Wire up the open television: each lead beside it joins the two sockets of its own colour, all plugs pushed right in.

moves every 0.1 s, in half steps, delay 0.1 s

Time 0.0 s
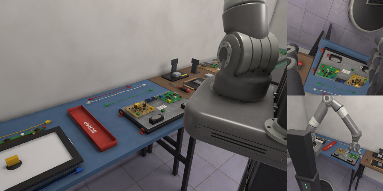C527 R612588489500600500451500413152t500408676i530590678m500590678r470590678e565452433

hold
Ri500503499r500503499
Ri500513494r500513494
Ri500520490r500520490
Ri500528482r500528482
Ri500522485r500522485
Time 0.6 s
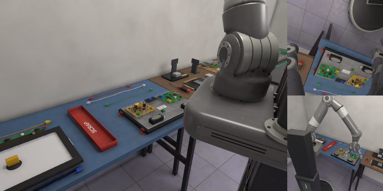C527 R612588489500600500451500413152t500408676i530605672m500590678r470605672e565452433

Ri500515489r500515489
Ri500508494r500508494
hold
Rt500501500m500499500
R496502505500484500500t500509500m500491500
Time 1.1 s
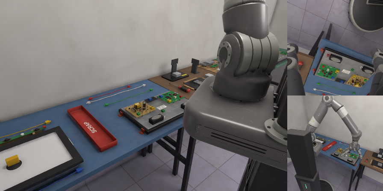C527 R612588489500600500451500413152t500407676i530624657m500590678r470624657e565452433

R489504511502462501500t500512500m500488500
R480506518504438501500t500511500m500489500
R475506523504416500500t500509499m500490499
R471508526505404498500t500508499m500489499
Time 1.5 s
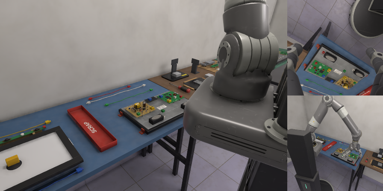C527 R609589492499600501477501403137t500418676i530624658m500579679r470624658e567452433

R471508527507402498500t500507500m500489500e529498496
R472508528507402498500t500507500m500488500
R473508526507402498500t500507500m500488500
R471508527505402498500t500507500m500488500
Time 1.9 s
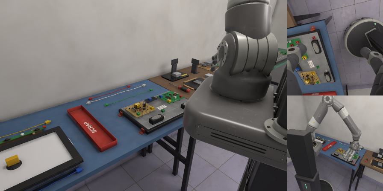C527 R603591498499600505550505413116t500426676i530623658m500566678r470624658e572452432

R471508527506402496500t500508500m500488500
R471510527508402495500t500508499m500488499
R471510526508402495500t500509500m500488495e529506502
R471508526509402493500t500510500m500488489e531506503
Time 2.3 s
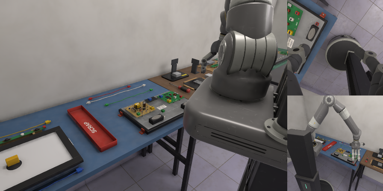C527 R597593504498600508596505472094t500434676i530623658m500551678r470623658e576453434

R472508528509404493500t500510500m500486483e526508505
R471508527510404491500t500510500m500489487e525510507
R471508527508402490500t500509499m500490492
R471508526508402490500t500511493m500490498
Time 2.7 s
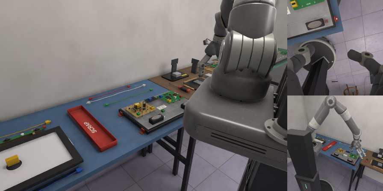C527 R590595511496599512589498546066t500445676i530623658m500534662r470623658e582455435

R471510526511404489500t500512489m500494500
R471510527511404487500t500512485m500495500
R472508528509404486500t500513487m500497500
R472508528509404486500t500510492
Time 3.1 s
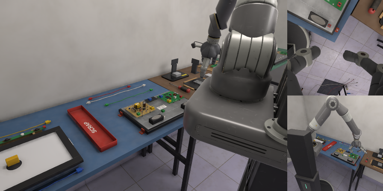C527 R584597517495599516532487594043t500459666i530623658m500526660r470623658e587457437

R471510526512404485500t500508496e531520514
R471508527513404483500t500506499
R471508527511404483500t500505500
R471510527511404483500m500499499
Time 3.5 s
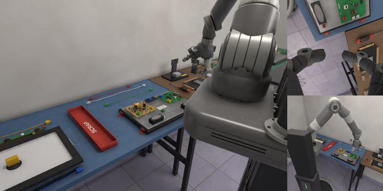C527 R578599523494598519458480589030t500470657i530623658m500524660r470623658e593462440

R472510528513404481500t500506499i500499501m500494497r500499501
R473510526513406481500t500501500i500501499m500497499r500501499
R474508524511408481500t500504498i500498501m500492497r500498501
R476506523511422483500t500500501i500502498m500503502r500502498
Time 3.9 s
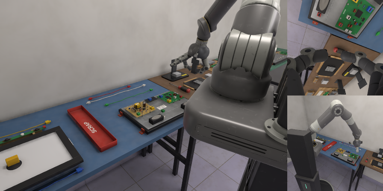C527 R571601529492597523407485534022t500475657i530623659m500520658r470623659e598467444

R483506517509442486500i500503497r500503497
R490502509505464491500t500499501i500505496r500505496
R495500502i500505496r500505496
hold
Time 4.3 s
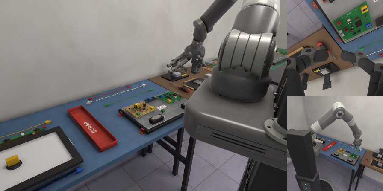C527 R567602533492597525401495488024t500475658i530622660m500522660r470622660e600471447

Ri500501499r500501499
Ri500501499r500501499
B502500504
B508500514
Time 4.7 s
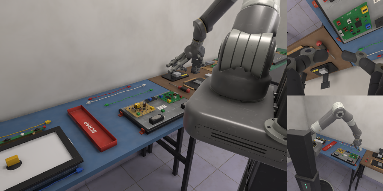C527 R567602534492597525401495487025t500475658i530623658m500523660r470623658e600470447

B515500528
R493502502 B522501541
B528501552
R496500499 B533502560
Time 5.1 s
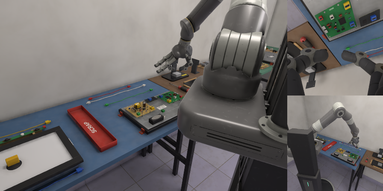C527 R544602535489596524403494477025t500475658i530623658m500523660r470623658e589471451

B537502568
B539503572
R498500499 B540503573
B539503571
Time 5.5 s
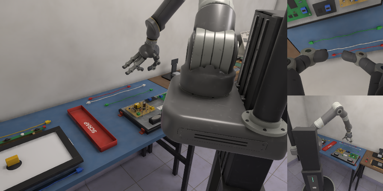C527 R495602530484597521410495457025t500475658i530623658m500523660r470623658e558471457

B537502567
B534502561
B529502553
B523501542
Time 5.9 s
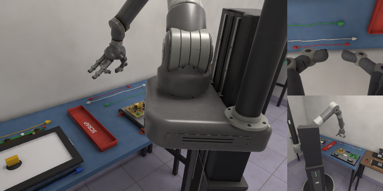C527 R451602516481597518420495440025t500475658i530623658m500523660r470623658e525471457

R504498501 B516501528
B509501516
R506498502
hold
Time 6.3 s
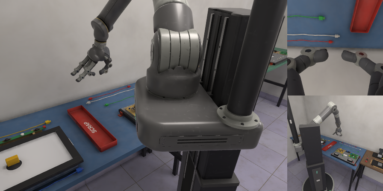C527 R435602509480597516425495434025t500475658i530623658m500523660r470623658e511470455

hold
hold
hold
hold
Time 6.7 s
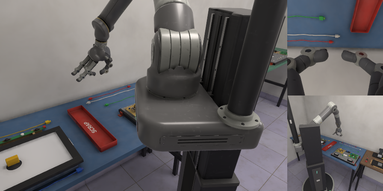C527 R436602509479597516425495434025t500475658i530623658m500523660r470623658e511470455

hold
R485516522 B500500500
R468536546
R451558567500498500500
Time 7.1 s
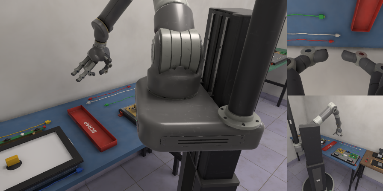C527 R434604512479597516425495434025t500475658i530623658m500523660r470623658e510472456

R445570580
R446584576
R452598565502498501500
R465610547
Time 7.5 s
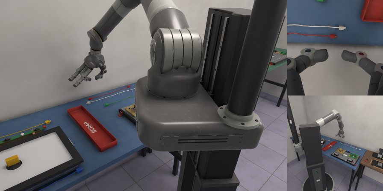C527 R422621528480597515425494434025t500475658i530623658m500523660r470623658e501493467

R479614528
R489594513
R493566506
R497532501
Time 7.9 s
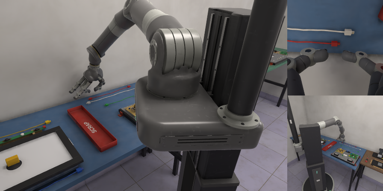C527 R418643534480597515426495433025t500475658i530623658m500523660r470623658e493515472

R500510500
hold
hold
R492514505500502500500
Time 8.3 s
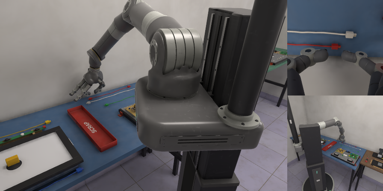C527 R418646534479597516426495433025t500475658i530623658m500523660r470623658e491518473

R485528511
R482536513502502501500
R484536515502502501500
R488532510
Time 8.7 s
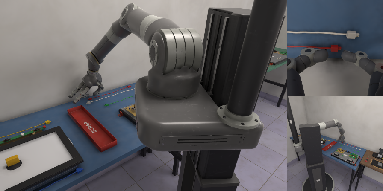C527 R415652537479596516425495434025t500475658i530623658m500523660r470623658e489524473

R491526507
R496514505
R500504500
hold
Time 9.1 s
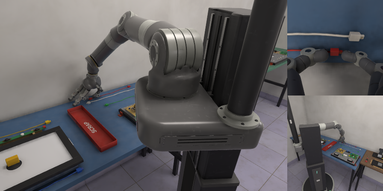C527 R413657538479596516425495434025t500475658i530623658m500523660r470623658e486532472

hold
Rt500504500m500496500
R500500500t500505500m500495500
Rt500505500m500495500
Rt500504500m500495500
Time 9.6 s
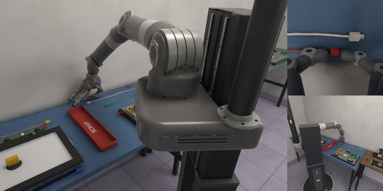C527 R413657538479596517425495434020t500477658i530623658m500520660r470623658e486532472

Rt500503500m500495500
Rt500503500m500495500
Rt500504500m500495500
Rt500501500m500500499
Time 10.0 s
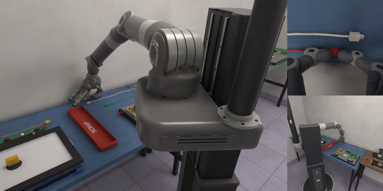C527 R413656538479596516425495434011t500481658i530623658m500515661r470623658e486532472

Rt500502499i500501499m500496498r500501499
Rt500504497i500497502m500492496r500497502
Ri500494505m500491496r500494505
Rt500505497i500492506m500490495r500492506
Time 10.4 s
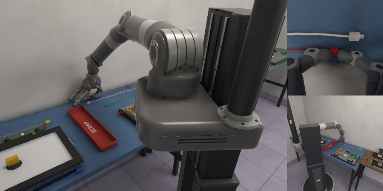C527 R413656538479596517425495434010t500481658i530620661m500515660r470620661e486532472

Rt500506497i500494504m500490495r500494504
Ri500496503r500496503
Ri500498502r500499501
hold
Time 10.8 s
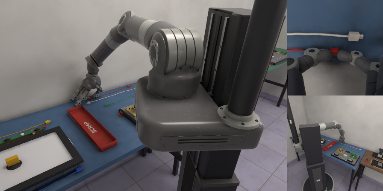C527 R413656538479596516425495434010t500481658i530611668m500514660r470608670e486532472

R502498501i500497502m500490495r500500499
R509476493e511470504
R516448487e526440505
R516412487i500498501r500494504
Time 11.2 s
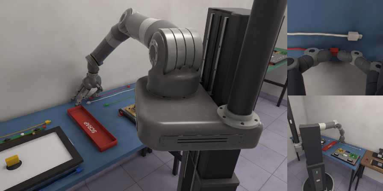C527 R415653537479596516425495434010t500481659i530609670m500514660r470607670e487529472

R510386485r500492505
R504370489i500498501r500492505
R502366490i500496502r500497501
R507366488
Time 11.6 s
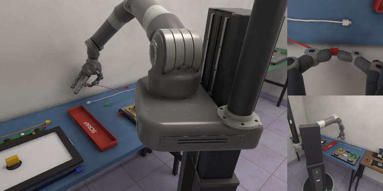C527 R417628535479596517425495434010t500481659i530607671m500514660r470600674e493508471

R511366483i500496502r500499500e534410472
R515366478i500496502r500497501e537414469
R519368473498502499500i500496502r500496502e536416462
R518372462496506499500i500496502r500496502
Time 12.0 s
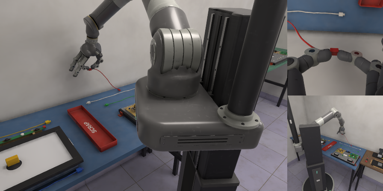C527 R420599531479596517425495435010t500481659i530602673m500514660r470598675e500487465

R516380446494510500500
R510398423491520501500i500497501r500498501
R505420400489532500500
R496446379485542499500i500497501
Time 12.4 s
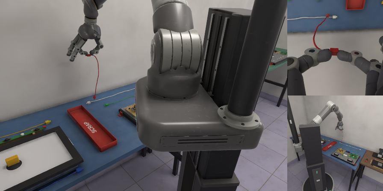C527 R423575517480597516417492444010t500481659i530598675m500514660r470595676e507468452

R489470370484550498500e487442431
R488484367484552498500e484452434
R488490365484552498500e481458431
R486490365484552496500e480464433
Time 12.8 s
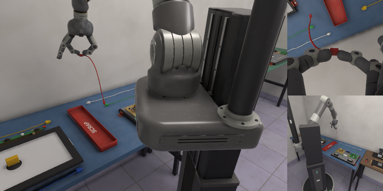C527 R421569489486598512403488480010t500481659i530596676m500514660r470595676e505454436

R486490365486554497500e481468435
R488490367487554495500e485472437
R489490368487552495500e486478439
R488490367489552496500e487482444
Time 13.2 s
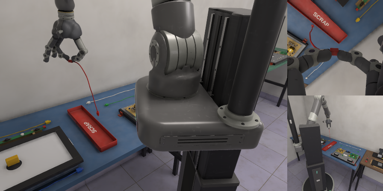C527 R418567459492599508403491522010t500481659i530596676m500514660r470595676e501447420

R488492367489552494500e489484449
R488492372489552494500e489488455
R489492381491550495500e489492462
R491494403493540495500
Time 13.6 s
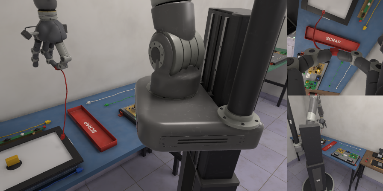C527 R415565430498600503419496558010t500481659i530596676m500514660r470595676e498443408

R494494430495528496500
R496498464496514499500
R499500491
hold
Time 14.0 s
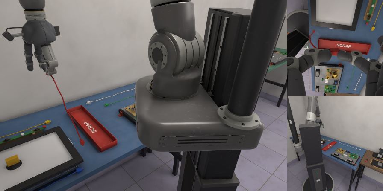C527 R414564417500600501431499572010t500481659i530596676m500514660r470595676e496442403

hold
hold
hold
hold
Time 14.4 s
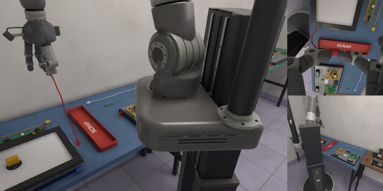C527 R414564417500600500430500572010t500481659i530596676m500514660r470595676e497442403

hold
hold
hold
hold
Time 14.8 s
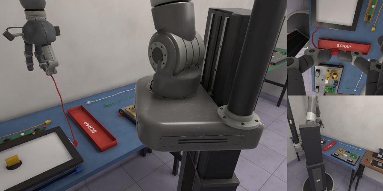C527 R414564417500600500430500572010t500481659i530596676m500514660r470595676e497442403

hold
hold
hold
hold
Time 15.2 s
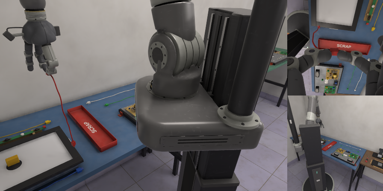C527 R414564417500600500430500572010t500481659i530596676m500514660r470595676e497442403

hold
hold
hold
hold
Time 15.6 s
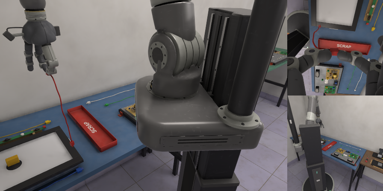C527 R414564417500600500430500572010t500481659i530596676m500514660r470595676e497442403

B499500500
B493500499
B482500497
B470500496
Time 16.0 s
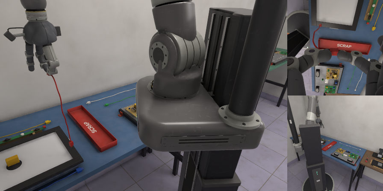C527 R416564418500600500430500572010t500481659i530596676m500514660r470595676e498442403

B460500494
B451500493
B444500492
B440501491
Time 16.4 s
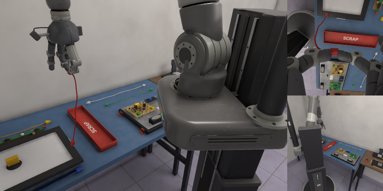C527 R436564421500600500432500573010t500481659i530596676m500514660r470595676e515442405

B437501490
B436501491
B438500492
B442500492
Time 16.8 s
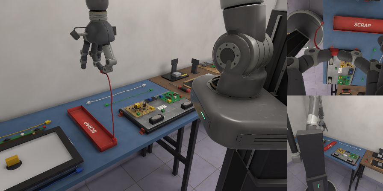C527 R465564426500600500434500575010t500481659i530596676m500514660r470595676e543442408

B448500492
B457500492
B467500495
R496502499501500498500 B478500496
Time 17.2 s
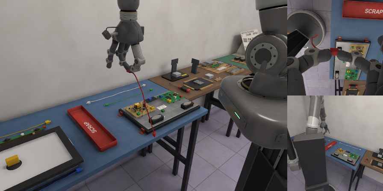C527 R488564429500600500436500577010t500481659i530596676m500514660r470595676e567442409

B489500498
R496500500
hold
hold
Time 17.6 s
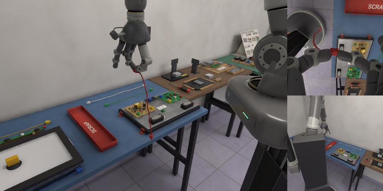C527 R492564430500600501436500577010t500481659i530596676m500514660r470595676e573442409

hold
hold
hold
hold
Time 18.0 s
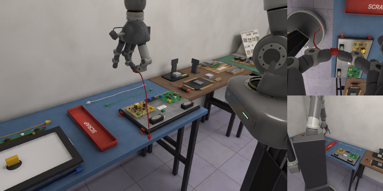C527 R492564430500600501436500577010t500481659i530596676m500514660r470595676e573442409

hold
hold
hold
hold
